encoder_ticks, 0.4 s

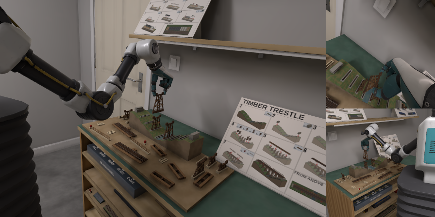R joints 41 20 90 5 -96 18, 579 -395 237, 0 0 -100, 91 -40 0, 33, tips 15 14 124, 15 79 125, 6 45 63, -10 42 56, -22 42 51. Torso joints 410. Base. Camera -255 -702 462, 90 30 -32, 35 -93 9
2516,2272,3074,2109,955,2250,33,15,14,124,15,79,125,6,45,63,-10,42,56,-22,42,51,410,0,0,2048

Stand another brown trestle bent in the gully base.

2395,2332,3055,2164,1090,2285,17,16,30,122,16,64,124,6,45,63,-11,42,57,-22,42,51,410,0,0,2048
